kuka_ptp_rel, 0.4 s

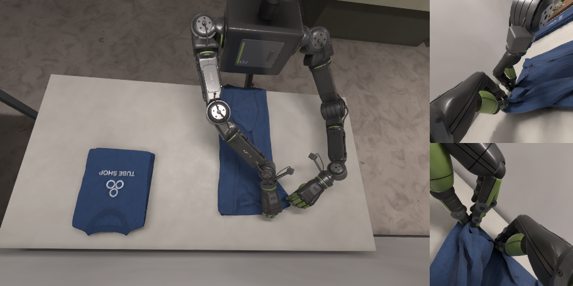R joints 72 -8 -89 39 28 -38 61, 693 108 831, 31 9 -95, 91 25 32, 0, tips 14 39 125, 21 50 126, 4 49 126, -12 47 122, -28 49 109. L joints 47 34 -35 67 96 -49 -55, 645 184 871, 30 -37 -88, -55 69 -48, 0, tips 15 -37 126, 21 -51 126, 4 -48 126, -13 -47 122, -28 -49 109. Torso joints 384. Base. Camera 684 -230 1740, -31 9 -95, -1 100 10

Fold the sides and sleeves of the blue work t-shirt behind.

R: PTP_REL {A1 -0.13, A2 -0.02, A3 -0.01, A4 -0.23, A5 -0.96, A6 0.62, A7 0.69}
